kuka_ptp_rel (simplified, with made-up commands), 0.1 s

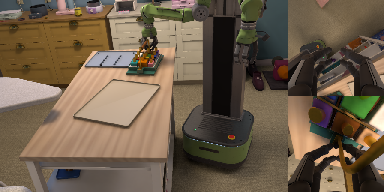R joints 64 -55 60 98 32 -124 28, 138 -427 66, -16 -13 -98, 63 -78 0, 13, tips 18 -14 147, 18 15 147, -18 8 145, -18 -8 145. L joints 6 -6 80 40 64 -152 -142, 528 239 206, 0 0 -100, 94 -34 1, 22, tips 18 19 146, 18 -19 146, -18 -19 146, -18 19 147. Torso joints 724. Base. Camera 1790 441 768, -75 -43 -49, -45 89 -9

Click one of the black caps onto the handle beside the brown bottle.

R: PTP_REL {A1 0.14, A2 -0.34, A3 0.94, A4 0.12, A5 0.64, A6 -1.09, A7 0.37}
R: GRIP(19.3)
R: SET_thumb({thumb_x 0.0, thumb_y -3.1, thumb_z -0.9})
R: SET_index({index_x 0.0, index_y 2.3, index_z -1.0})
R: SET_middle({middle_x 0.0, middle_y 4.9, middle_z 0.0})
R: SET_ring({ring_x 0.0, ring_y -4.9, ring_z 0.1})
L: GRIP(22.2)
